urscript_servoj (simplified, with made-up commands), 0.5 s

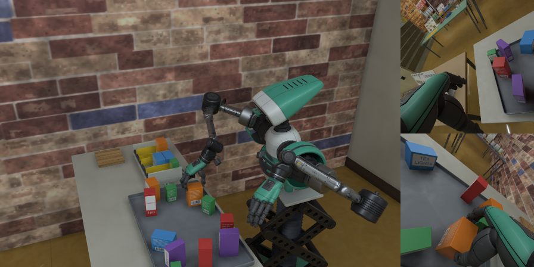R joints 118 38 -110 126 59 -73 92, 453 -46 923, -1 0 -100, 100 6 -1, 66, tips 15 6 125, 23 87 125, 7 87 125, -10 40 62, -21 40 56. L joints 109 117 -60 144 87 -95 53, 300 402 1086, -1 1 -100, -87 -50 0, 96, tips 15 12 123, 21 -106 124, 4 -106 125, -13 -107 122, -28 -104 102. Torso joints 216. Base. Camera 723 1373 1914, -19 -88 -44, -98 21 0
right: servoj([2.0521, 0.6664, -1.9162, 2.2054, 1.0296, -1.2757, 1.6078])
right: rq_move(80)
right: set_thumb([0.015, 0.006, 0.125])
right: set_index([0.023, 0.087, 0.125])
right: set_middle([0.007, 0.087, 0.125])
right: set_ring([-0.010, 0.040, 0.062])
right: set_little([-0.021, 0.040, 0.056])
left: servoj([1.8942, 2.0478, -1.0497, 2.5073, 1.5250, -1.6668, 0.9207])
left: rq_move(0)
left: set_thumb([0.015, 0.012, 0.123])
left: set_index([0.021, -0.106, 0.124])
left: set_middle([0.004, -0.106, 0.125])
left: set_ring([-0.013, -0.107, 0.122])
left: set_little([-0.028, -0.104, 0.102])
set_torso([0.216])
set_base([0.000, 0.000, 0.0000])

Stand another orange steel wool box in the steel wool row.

right: servoj([2.2315, 0.8274, -1.8335, 2.1506, 1.2712, -1.4272, 1.5128])
right: rq_move(119)
right: set_thumb([0.016, 0.024, 0.123])
right: set_index([0.023, 0.078, 0.125])
right: set_middle([0.007, 0.077, 0.124])
right: set_ring([-0.010, 0.041, 0.057])
right: set_little([-0.021, 0.041, 0.053])
left: servoj([1.8931, 2.0471, -1.0513, 2.5069, 1.5235, -1.6656, 0.9209])
set_base([0.000, 0.000, -0.0004])
